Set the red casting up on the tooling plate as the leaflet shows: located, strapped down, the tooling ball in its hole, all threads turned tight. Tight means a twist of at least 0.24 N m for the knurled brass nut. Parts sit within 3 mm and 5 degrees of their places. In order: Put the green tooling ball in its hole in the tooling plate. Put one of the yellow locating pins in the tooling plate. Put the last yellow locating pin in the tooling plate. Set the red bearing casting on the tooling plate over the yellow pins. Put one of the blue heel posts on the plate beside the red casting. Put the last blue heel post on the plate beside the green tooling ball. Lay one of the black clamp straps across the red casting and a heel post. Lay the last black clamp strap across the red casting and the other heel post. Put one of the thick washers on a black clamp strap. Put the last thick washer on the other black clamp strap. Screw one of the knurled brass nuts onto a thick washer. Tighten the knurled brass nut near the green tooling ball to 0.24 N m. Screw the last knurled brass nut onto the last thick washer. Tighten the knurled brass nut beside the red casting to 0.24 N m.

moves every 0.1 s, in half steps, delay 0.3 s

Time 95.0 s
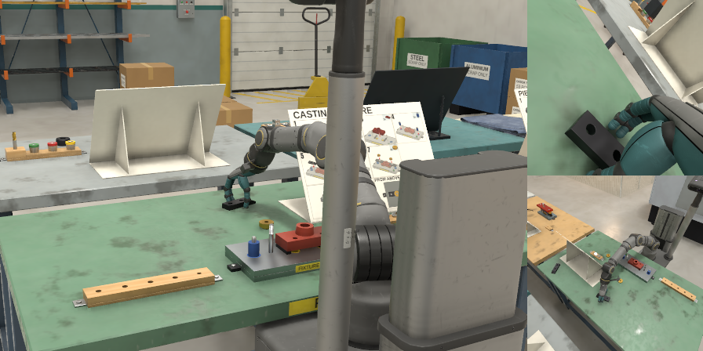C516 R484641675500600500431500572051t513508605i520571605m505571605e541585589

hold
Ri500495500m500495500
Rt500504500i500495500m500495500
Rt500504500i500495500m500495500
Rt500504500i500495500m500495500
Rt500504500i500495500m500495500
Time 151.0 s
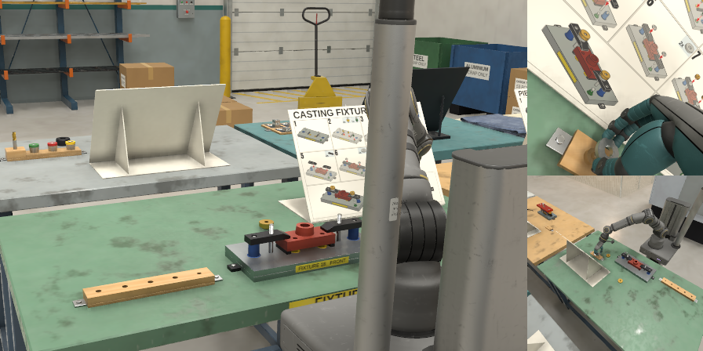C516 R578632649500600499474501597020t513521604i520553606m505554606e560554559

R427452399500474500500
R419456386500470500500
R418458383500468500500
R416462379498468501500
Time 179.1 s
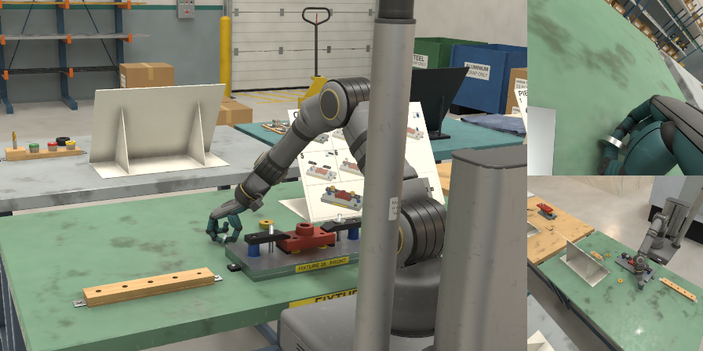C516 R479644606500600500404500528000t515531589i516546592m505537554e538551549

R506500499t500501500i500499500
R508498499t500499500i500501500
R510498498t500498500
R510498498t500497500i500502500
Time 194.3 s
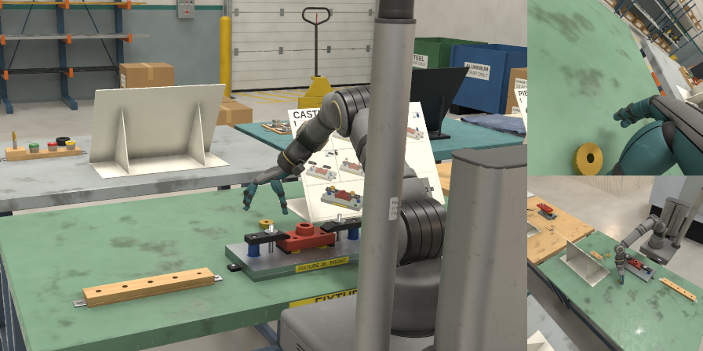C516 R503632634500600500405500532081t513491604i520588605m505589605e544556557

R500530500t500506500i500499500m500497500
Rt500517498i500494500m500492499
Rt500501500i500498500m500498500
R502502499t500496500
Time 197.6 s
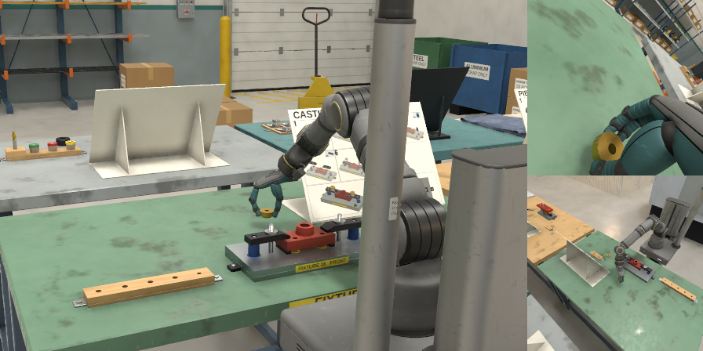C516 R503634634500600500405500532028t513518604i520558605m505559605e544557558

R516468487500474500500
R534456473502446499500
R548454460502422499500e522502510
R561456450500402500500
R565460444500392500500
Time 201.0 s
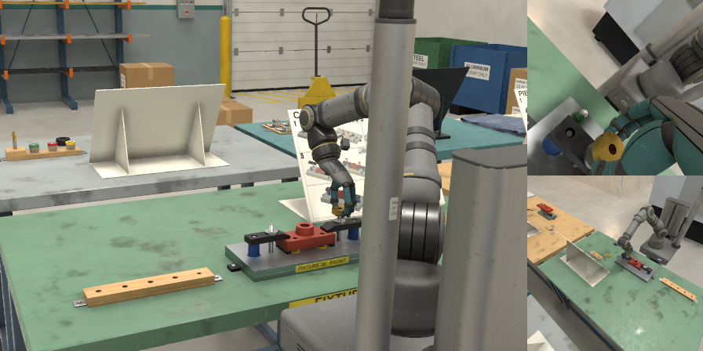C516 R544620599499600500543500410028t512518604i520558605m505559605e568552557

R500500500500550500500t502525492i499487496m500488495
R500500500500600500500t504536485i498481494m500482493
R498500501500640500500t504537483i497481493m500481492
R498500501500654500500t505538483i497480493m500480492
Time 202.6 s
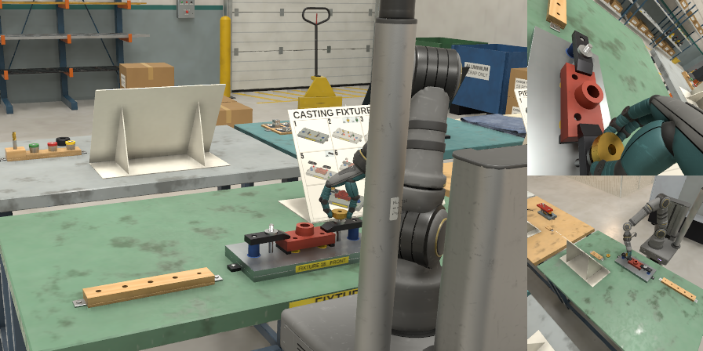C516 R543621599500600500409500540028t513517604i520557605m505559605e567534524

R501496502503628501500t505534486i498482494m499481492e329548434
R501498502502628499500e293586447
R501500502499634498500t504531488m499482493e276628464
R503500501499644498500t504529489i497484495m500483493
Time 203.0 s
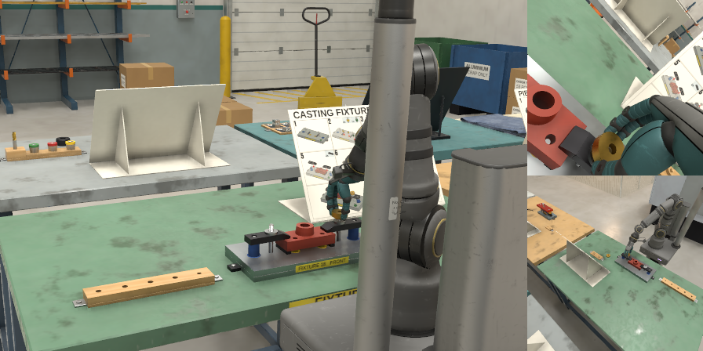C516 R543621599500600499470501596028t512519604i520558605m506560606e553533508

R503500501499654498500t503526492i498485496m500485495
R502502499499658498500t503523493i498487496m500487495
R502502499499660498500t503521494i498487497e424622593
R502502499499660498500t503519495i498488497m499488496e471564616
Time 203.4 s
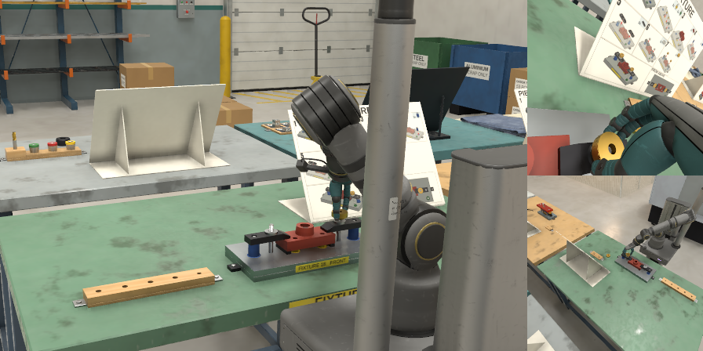C516 R543621599499600500543501590027t513519604i520558605m505560606e520549501

R502500499497660499500t502518495i498489497e500534633
R501500497497660499500t502519495i498488497e526504639
R499500498498660501500t502522493i498487496m500487495e548486638
R499500498500660500500t502528490i498484495m500485494e564474629
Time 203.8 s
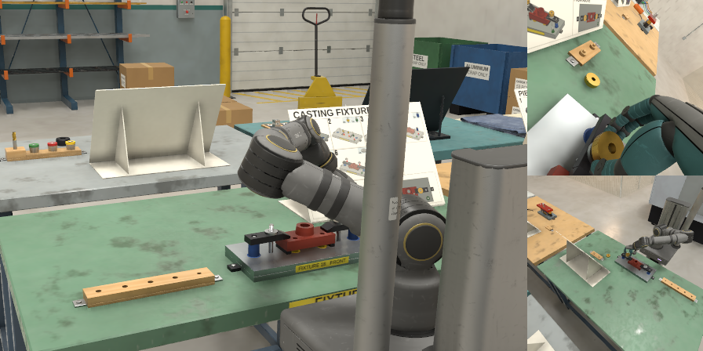C516 R543621599499600500597501523028t514519604i520559606m506560606e503572513

R500500500500658500500t502530489i498483495m500484494e575470616
R498500501498658501500t502533487i497482494m499483493e577474600
R498498501499646503500e578466576
R498498501499604503500
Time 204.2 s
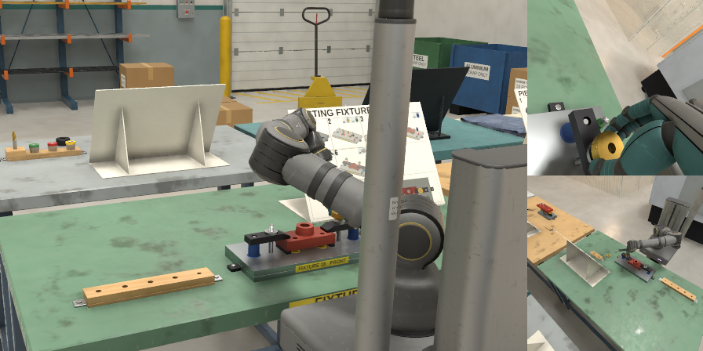C516 R544622599500600501578500438028t515519604i520558605m506559605e509572536

R498498501499556503500t501531488i498483494m499484494
Rt501528490i498484495m499485495
Rt501526491i498486496m500486495
Rt500525492i498487496m500487495
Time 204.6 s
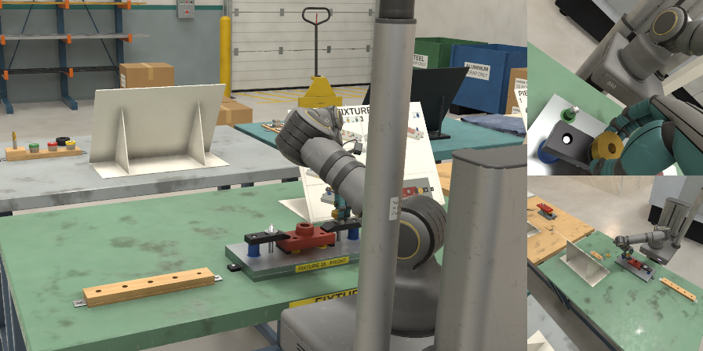C516 R544622599501600500509500400027t514519604i520558605m505559605e520567549

Rt500522494i498488497m500489496
Rt500511498i499494499m499494499
R498500501501494502500t500501500i499500500m499500500
R498500501501488502500t500499500i500501500m500501500
R499500503500482500500t500499500i500501500m500502500
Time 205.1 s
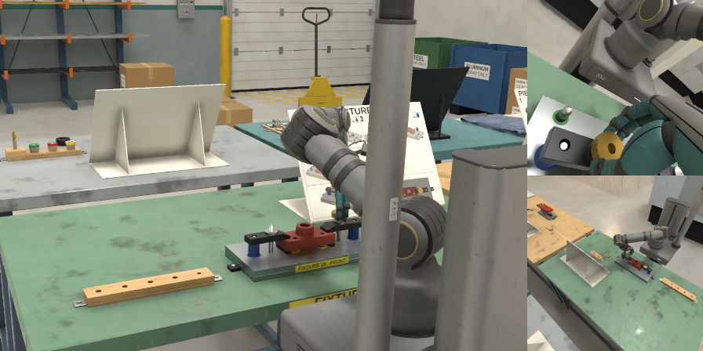C516 R544621599500600499499499400028t514518605i520558606m506559605e522567550

R499500503502454499500t500499500i500502500m500502500e490490482
R500500500502410499500t500497500i500503500m500503500
R500500500501374502500t499496499i500505499m500504499
R500498500500352500500t498498499m500502499e465464413
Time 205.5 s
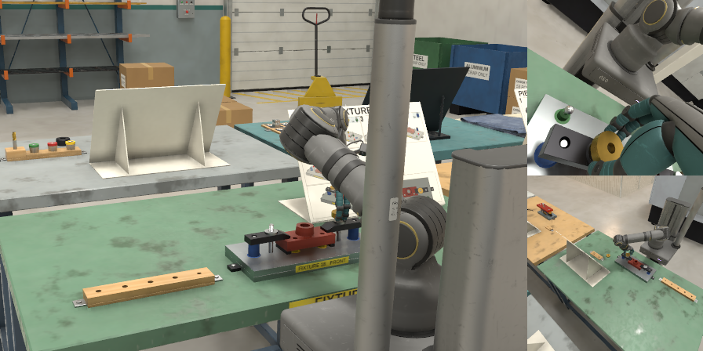C516 R544622599500600499506499400032t515516605i520560606m505561606e521567550

R501498502500344500500t498500500i500502500m500501500
R501496502499342498500
R503496501499342498500i500499500e510430376
R500498500501342497500t500501500
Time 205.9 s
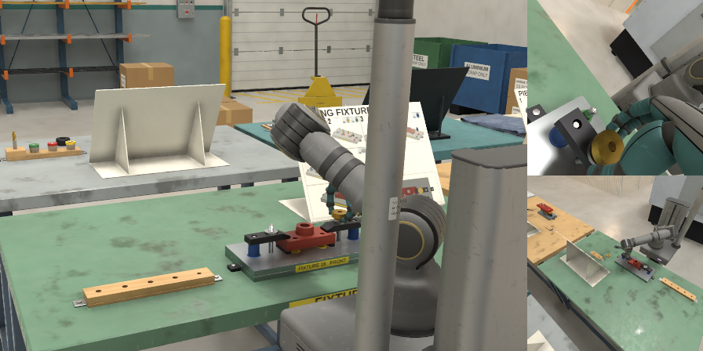C516 R543622599499600500567501425039t514513604i520565605m505564605e517563542

R500498500501340497500
R500500500501340497500e594412399
R500500500499340498500
R500502500500342500500
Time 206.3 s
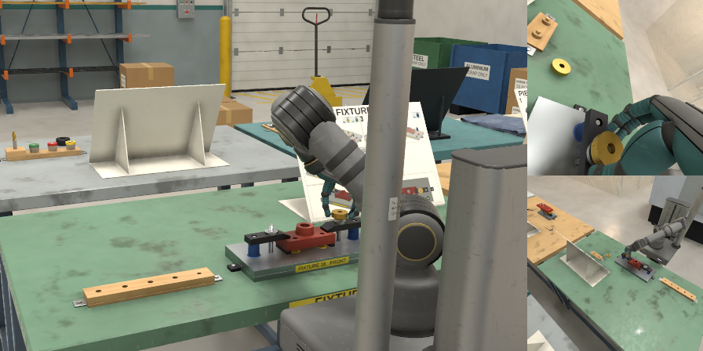C516 R544621599499600500600501504038t513514605i520564605m505565605e517553523

R499506498498356501500
R498510496498376501500e617460485
R499510498500396500500e592476498
R500506500500408500500e581484507
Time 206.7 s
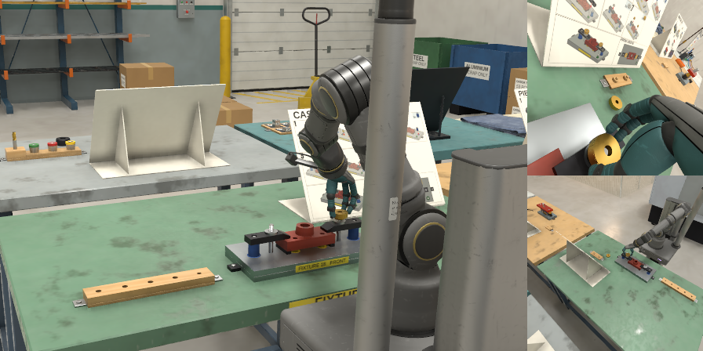C516 R544620599500600500559500581038t513514605i520564605m505565605e534539508

R503502501502414499500
R505502502499418498500
R505504502499420498500
R503502503500418500500
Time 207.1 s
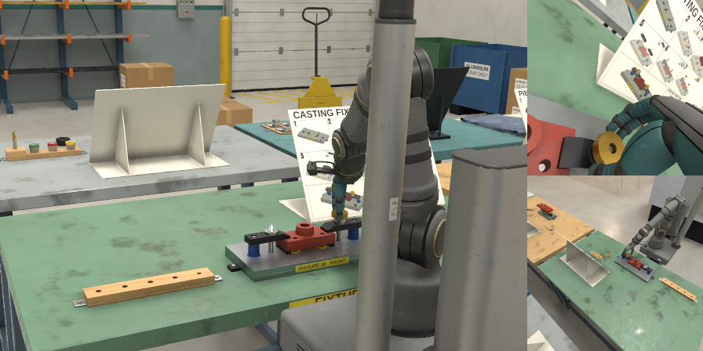C516 R543621599499600500503500600038t513514605i520564605m505565605e552533506

R501500502501402502500
R500498504503386501500
R498496505503368503500
R500498504503356503500
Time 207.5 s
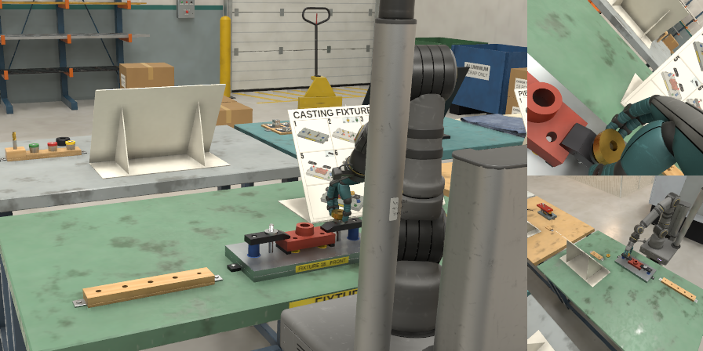C516 R544622598501600498458502591038t513514605i520564605m505565606e562532510

R502498504501348502500
R503500501501344502500
R503500501500344500500
R502500499498344501500
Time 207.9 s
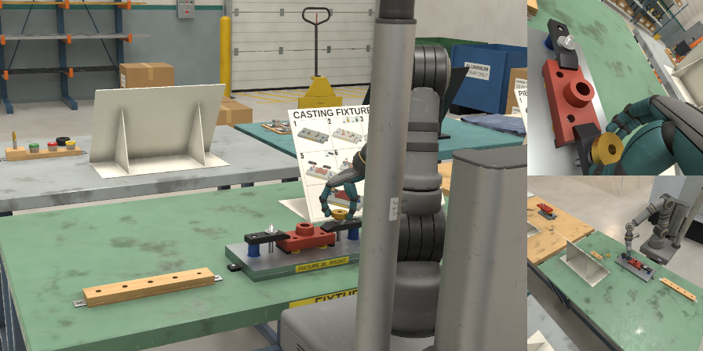C516 R543621599501600500408500540038t513514605i520564605m505565606e564533523

R503500501497344499500
R503502501497342499500
R503500501499342498500
R501500502500344500500
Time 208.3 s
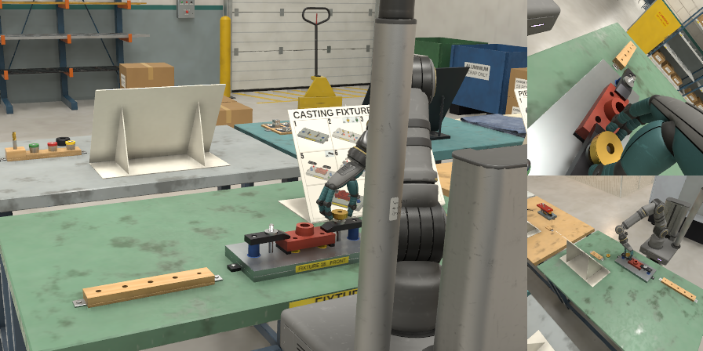C516 R543621599500600501411500454038t513514605i520564605m505565606e563540541

R501498502500360500500
R500500500499382498500e499516518
R500500500499400498500e539516520
R501500502501414497500e572522526
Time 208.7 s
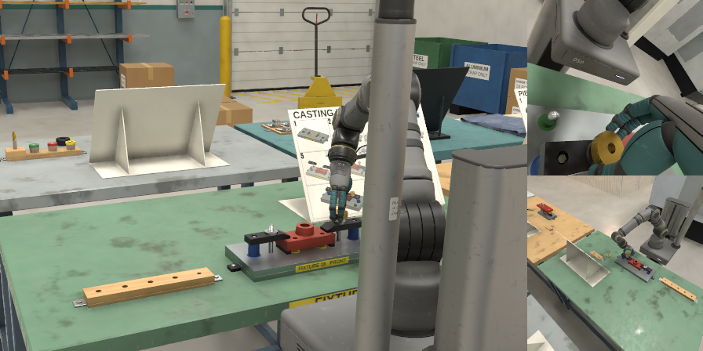C516 R544622599499600500479500402038t513514605i520564605m505565606e559547552

R502496504502442499500
R500494504503468501500e538512512
hold
hold
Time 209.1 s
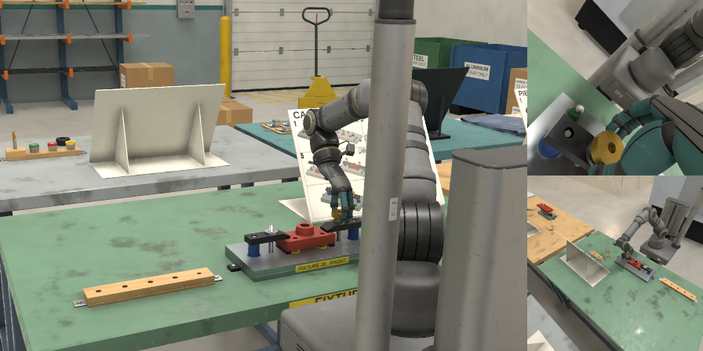C516 R544622598500600499535499406038t513514605i520564605m505565606e562550556

hold
hold
R500500500500504500500t500505500i500495500m500495500
R500500500500508500500
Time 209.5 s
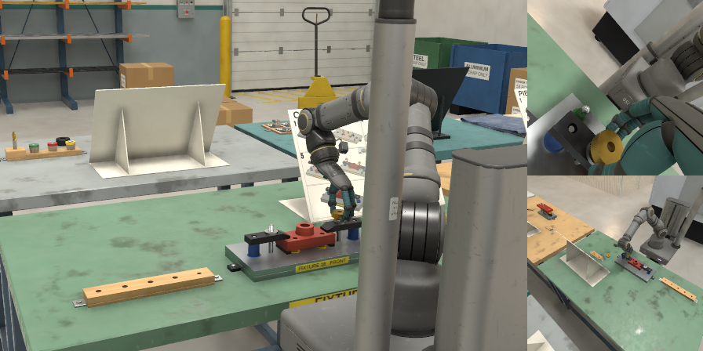C516 R543621599499600500543500410038t513514605i520564605m505565606e567552557

R503500501500514500500t500505500i500495500m500494500
R503500501500524500500t499500500i499500500m500499500
R501500502500562500500t501515496i499493498m500493497
R500500500500604500500t504531489i498485496m500485494
R500500500500636500500t506541481i498480493m499480491
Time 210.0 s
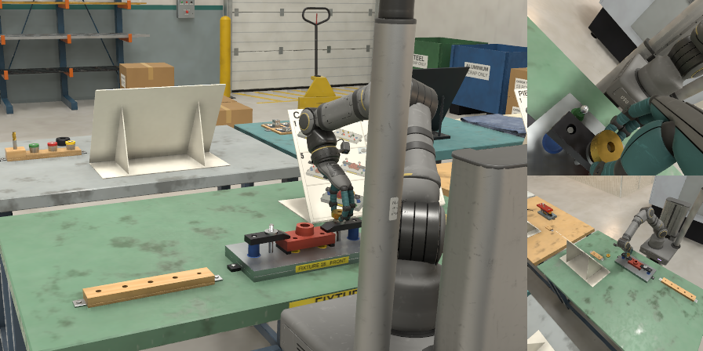C516 R543622599500600500539500408031t513517605i521561605m505561606e567552557

R500498500500650500500t506539482
R500498500500656500500t506540481i497479493m499480491
R500498500498658501500
R500498500498658501500t506538482i496481494m500482492
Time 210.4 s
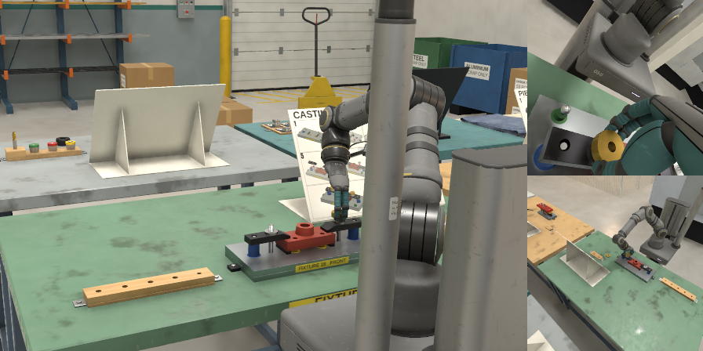C516 R543622599500600501484501401027t512519604i521559605m505559605e571552556

R500498500499658503500t505534485i496484495m500484494
R500498500501658502500t505531488i497485496m501486495
R500498500500658500500t504529489i498486496m501487495
R500500500500658500500t504528490m501488495
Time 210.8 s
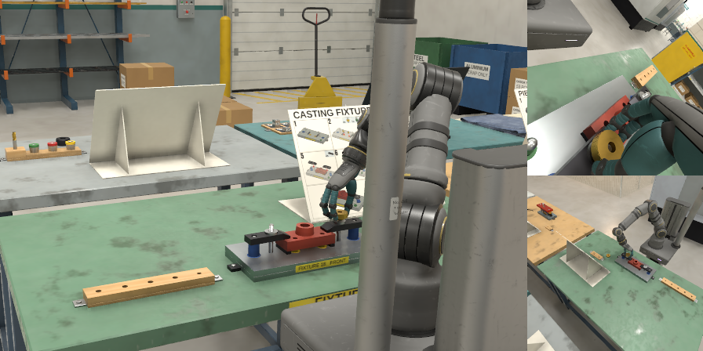C516 R544622599500600500414500450027t512519604i521559605m504558605e576544546

R500500500500658500500t504526491i498487497m500488496
R499500498500656500500t504525492i498488497m500489496
R499498498500654500500t504524492i498489497m500490496e421490395
R499498498502644499500t504523493
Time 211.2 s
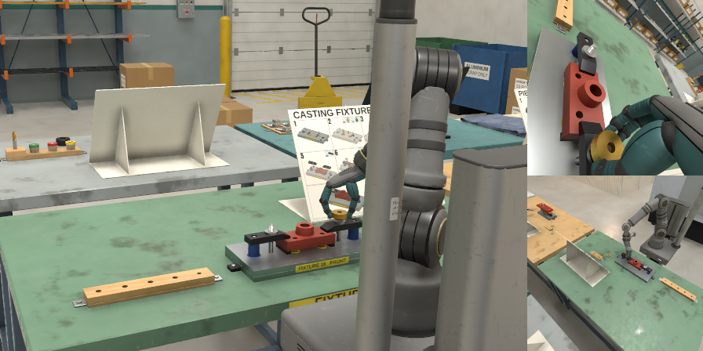C516 R544622599500600500407500536028t512518604i521559605m505558605e570535528

R498496501503632501500i498489497e382518426
R498496501504624500500t504525492i498487497m500487496
R498498501502626499500t505528490i498485496m500486495e294584448
R498500501498634496500e275628465
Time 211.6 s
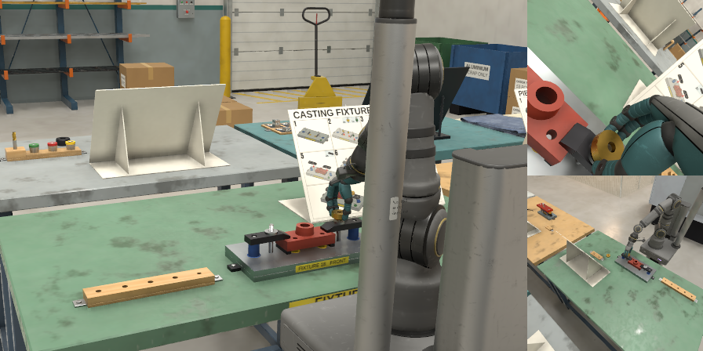C516 R544622599500600499466501594028t512519604i521560605m505560605e558532511

R499502503498646496500t506527491i497486496
R501502502498654496500t506526491i497487496
R500502500498658496500t506525492m499487495
R500502500499658498500t506524492i498488496e422626594
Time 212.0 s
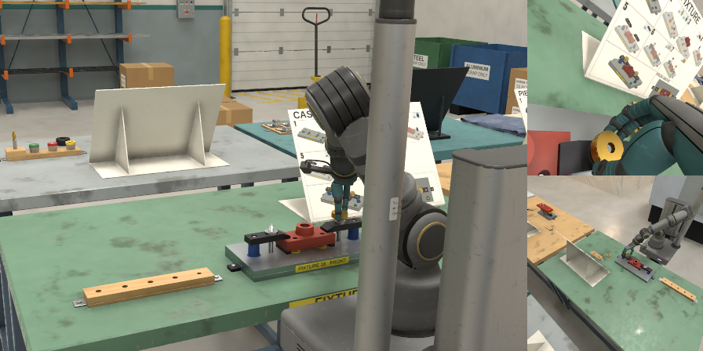C516 R544621599499600500536501593028t511519604i521559605m506560606e529542502

R500502500497658499500i498488497e467574618
R500500500497658499500t505525492i498487497e502532632
R501500502497658499500t504528490i498485496m500486495e527504641
R501500502497658499500t504531488i498483495m500485494e548488638
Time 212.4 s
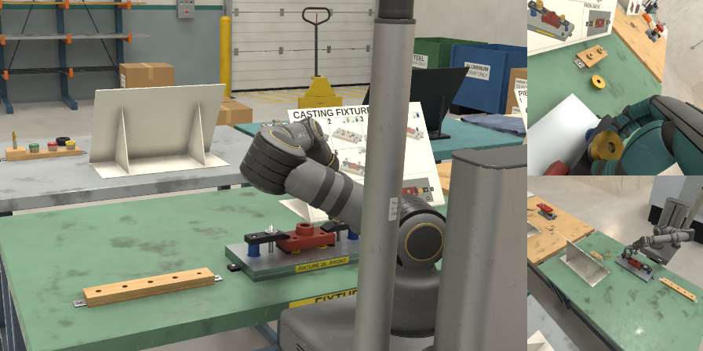C516 R544622599499600501595501532028t513519604i520560605m505559605e504569509

R501500502497656499500e563480634
R501498502497656499500e571480617
R501498502498656501500m500486495e577474600
R501498502496646502500t503530489e576468576
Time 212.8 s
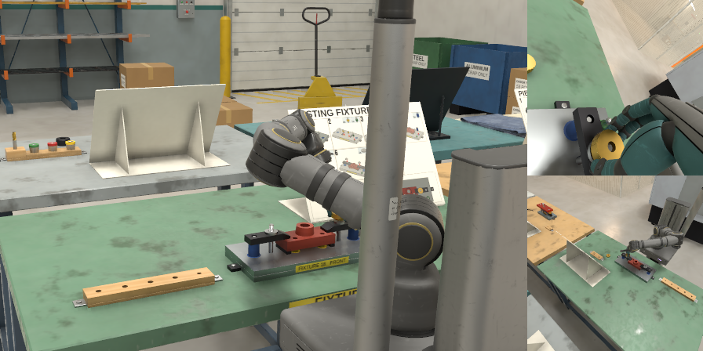C516 R543622599499600501584501446027t514519604i520560605m505559605e506572530

R501498502496604502500
hold
R500498500
Rt504528490i498485496m500486495
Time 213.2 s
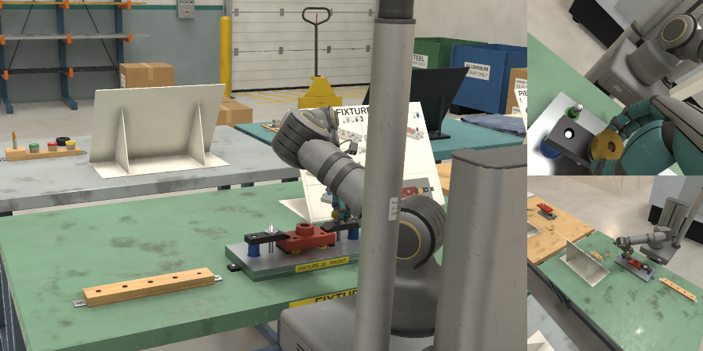C516 R543622599500600501515501401027t513519604i520559605m504559605e518569547

Rm500487495
Rt503526491i498486496
R502498499500498500500t501513497i499493498m500494498
R502498499500494500500t499500500i499500500m500500501
R502498499500490500500t500499500i500501500m500501500
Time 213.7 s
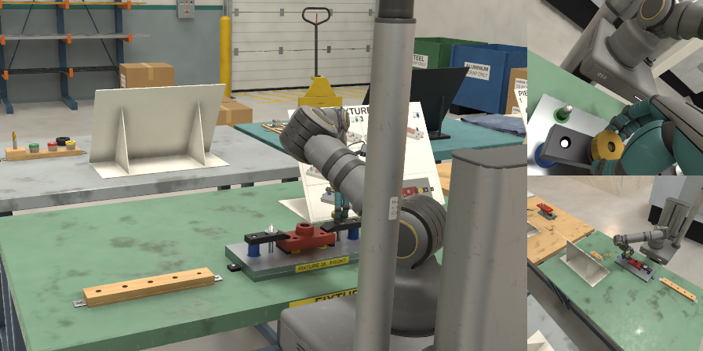C516 R543622599500600500500500400027t513519604i521559605m504559605e521567550

R500500500500484500500t500499500i500502500m500502500
R500500500501456502500t500499499i500502500m500502499
R500500500501412502500t500498500i500503500m500503500e479486461
R502500499500374500500t500496500i500504500m501504500
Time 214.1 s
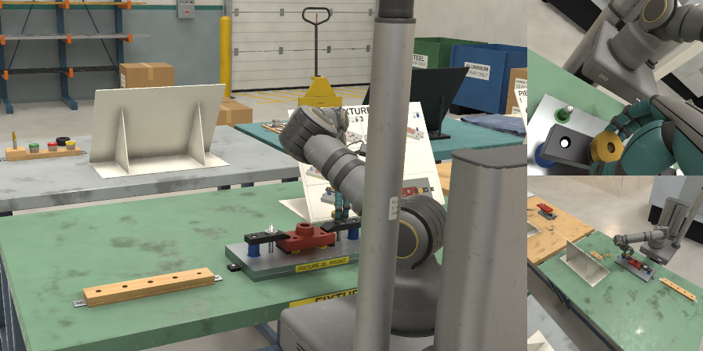C516 R544622599500600500503500400031t513517605i521561605m504560606e521567550

R500498500500352500500i500502500m501503500
R501498502499344498500t500499500m501501500e473452394
R501496502499342498500t500501500
R501498502501342497500
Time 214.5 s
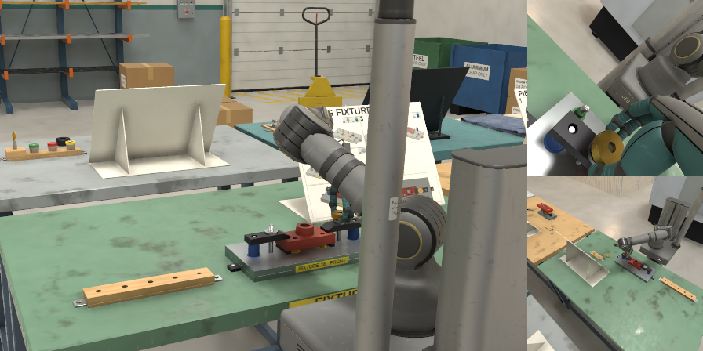C516 R544622599499600500549501413038t513514604i521565605m505564605e518565545

R500498500501342497500e535422377
R500498500501342497500
R500500500499342498500
R500500500499342498500
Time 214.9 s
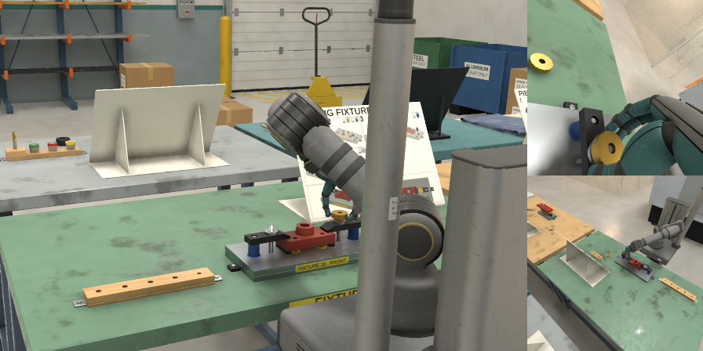C516 R544622599499600500598501483038t513514604i521565605m505564605e515557528

R498502501500342500500
R497506499500356500500
R498510496500376500500e623454489
R499510498500396500500e600472501
